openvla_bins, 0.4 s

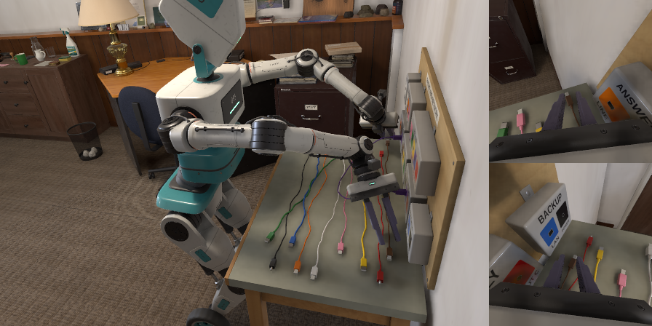R 389 203 975, 25 95 -20, -94 28 17, 30. L 575 -113 1454, 54 32 78, 81 5 -58, 28. Base. Camera 769, -11 -85 -52

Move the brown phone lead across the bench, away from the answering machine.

130 145 138 128 128 128 59 130 145 138 128 128 128 55 128 128 128
